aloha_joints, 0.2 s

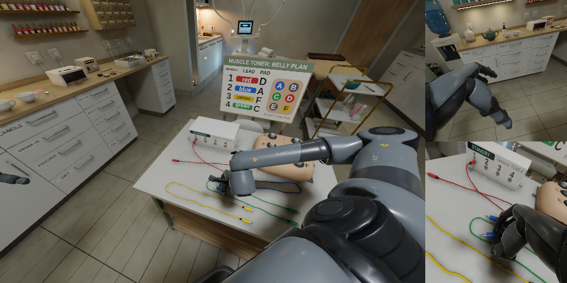R joints 28 87 -53 136 -146 67 -60, 403 -225 18, 10 30 -95, 74 -66 -13, 0, tips 16 32 107, 24 52 109, 6 44 65, -13 41 57. L joints 44 105 -39 111 -112 56 -85, 581 363 266, 40 -27 -88, -64 -77 -6, 71, tips 17 13 122, 29 -105 124, 6 -44 75, -13 -40 67. Torso joints 572. Base. Head -27 42. Camera 126 -39 594, 66 -34 -67, -45 -89 0
[0.760, 1.835, -0.672, 1.944, -1.948, 0.969, -1.484, 0.74, 0.017, 0.013, 0.122, 0.029, -0.105, 0.124, 0.006, -0.044, 0.075, -0.013, -0.040, 0.067, 0.483, 1.514, -0.934, 2.373, -2.552, 1.174, -1.056, 0.00, 0.016, 0.032, 0.107, 0.024, 0.052, 0.109, 0.006, 0.044, 0.065, -0.013, 0.041, 0.057, 0.572, 0.000, 0.000, 0.000, -0.472, 0.733]

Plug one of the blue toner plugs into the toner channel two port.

[0.760, 1.830, -0.672, 1.943, -1.950, 0.971, -1.484, 0.74, 0.017, 0.013, 0.122, 0.029, -0.105, 0.123, 0.006, -0.044, 0.075, -0.013, -0.040, 0.067, 0.502, 1.530, -0.878, 2.420, -2.489, 1.274, -0.937, 0.00, 0.018, 0.038, 0.105, 0.024, 0.046, 0.106, 0.006, 0.044, 0.064, -0.013, 0.042, 0.057, 0.572, 0.000, 0.000, 0.000, -0.470, 0.734]
